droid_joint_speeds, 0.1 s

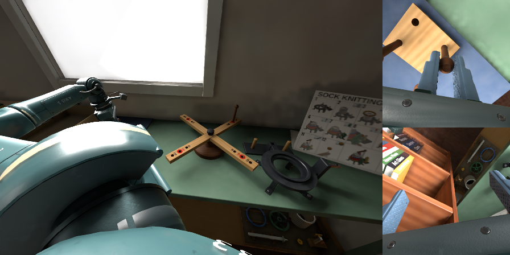R joints -24 139 53 89 -45 104 -142, 398 -257 405, 0 0 -100, 0 100 0, 110. L joints 92 134 -88 97 -83 88 -52, 111 654 120, 17 -5 -98, -26 -97 0, 19. Torso joints 335. Base. Head 52 36. Camera 83 69 479, 49 64 -59, 79 -61 0

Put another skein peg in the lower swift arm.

[0.00, -0.01, 0.00, 0.00, 0.00, 0.00, -0.01, 0.00, -0.23, -0.04, 0.57, -0.03, 0.20, 0.37, 0.08, 1.00, -0.001, 0.000, 0.000, 0.00, 0.00, 0.00]
